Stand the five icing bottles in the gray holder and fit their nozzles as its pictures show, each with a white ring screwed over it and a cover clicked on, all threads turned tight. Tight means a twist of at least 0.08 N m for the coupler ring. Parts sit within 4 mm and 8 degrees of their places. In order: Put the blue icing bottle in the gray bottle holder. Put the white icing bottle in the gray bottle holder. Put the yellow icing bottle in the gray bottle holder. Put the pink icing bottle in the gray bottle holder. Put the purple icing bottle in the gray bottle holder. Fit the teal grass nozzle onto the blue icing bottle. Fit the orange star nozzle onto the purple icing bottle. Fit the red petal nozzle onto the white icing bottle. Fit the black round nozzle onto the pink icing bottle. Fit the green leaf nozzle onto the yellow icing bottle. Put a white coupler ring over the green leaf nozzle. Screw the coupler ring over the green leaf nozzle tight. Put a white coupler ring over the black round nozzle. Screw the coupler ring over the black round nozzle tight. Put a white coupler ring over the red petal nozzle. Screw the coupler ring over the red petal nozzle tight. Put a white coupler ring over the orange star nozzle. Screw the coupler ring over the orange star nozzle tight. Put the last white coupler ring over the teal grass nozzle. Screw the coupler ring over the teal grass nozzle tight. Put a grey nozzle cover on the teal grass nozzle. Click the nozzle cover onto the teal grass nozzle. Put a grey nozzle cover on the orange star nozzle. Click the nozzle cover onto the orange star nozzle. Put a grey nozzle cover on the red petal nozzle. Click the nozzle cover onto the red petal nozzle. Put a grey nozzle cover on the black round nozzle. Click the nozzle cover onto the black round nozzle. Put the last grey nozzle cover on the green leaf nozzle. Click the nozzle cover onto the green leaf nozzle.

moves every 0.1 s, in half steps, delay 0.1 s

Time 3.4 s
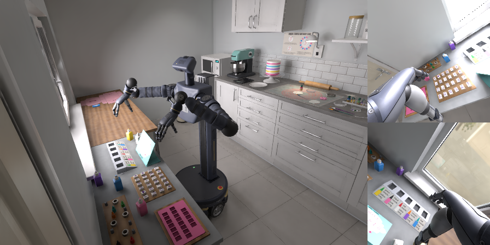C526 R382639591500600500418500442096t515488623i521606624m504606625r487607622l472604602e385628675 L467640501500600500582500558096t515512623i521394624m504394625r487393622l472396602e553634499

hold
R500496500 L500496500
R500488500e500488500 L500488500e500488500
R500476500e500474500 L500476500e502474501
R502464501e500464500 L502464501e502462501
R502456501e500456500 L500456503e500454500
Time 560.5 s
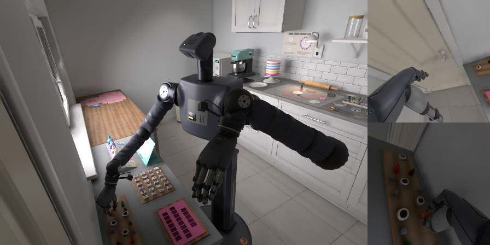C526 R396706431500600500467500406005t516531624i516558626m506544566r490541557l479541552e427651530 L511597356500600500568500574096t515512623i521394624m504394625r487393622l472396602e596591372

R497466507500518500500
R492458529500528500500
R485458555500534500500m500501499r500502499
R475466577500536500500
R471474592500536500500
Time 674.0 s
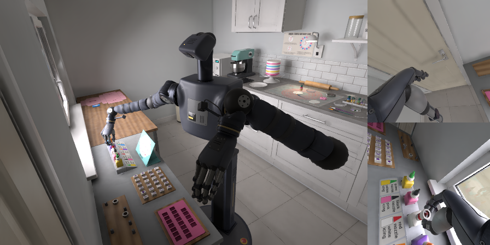C526 R359684563500600500472500404022t514527624i524565625m506563625r490543556l478542551e439621586 L511597356500600500568500574096t515512623i521394624m504394625r487393622l472396602e596591372

R500516500
R500516500
R500514500
R500510500
R500506500500502500500
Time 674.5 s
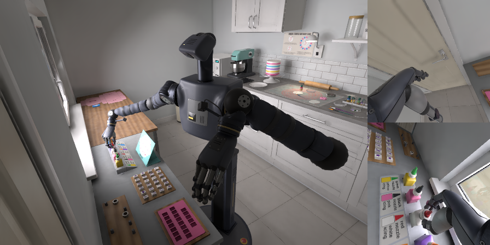C526 R359689563500600500472500404022t514527624i524565625m506563625r490543556l478542551e438622585 L511597356500600500568500574096t515512623i521394624m504394625r487393622l472396602e596591371

R500502500500514500500
R502502501500532500500t502514496
R501504503500560500500
R501504503500582500500
R503504503500588500500e568508523
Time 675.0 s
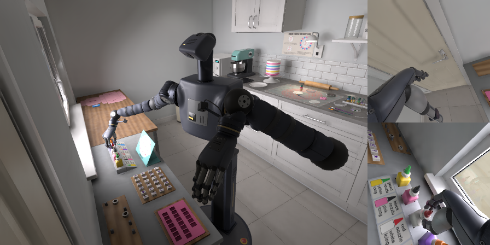C526 R359689563501600500449500414022t514527624i524564625m506563625r490543556l478542551e445624587 L511597355500600500568500574096t515512623i521394624m504394625r487393622l472396602e596591371

R502504501500586500500e564536499
R502502501500586500500e558570471
R502502501500586500500e547576457
R502502501502586501500
R502502501502594501500
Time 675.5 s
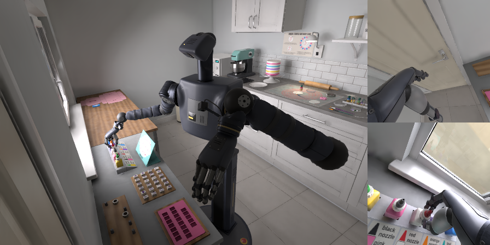C526 R360689563501600499404500470022t514527624i524565625m506563625r490543556l478542551e461636585 L511597356500600500568500574096t515512623i521394624m504394625r487393622l472396602e596591371

R502502501500604500500t503514497
R500502500500610500500
R500502500500612500500
R501502498501612498500
R501502498501610498500
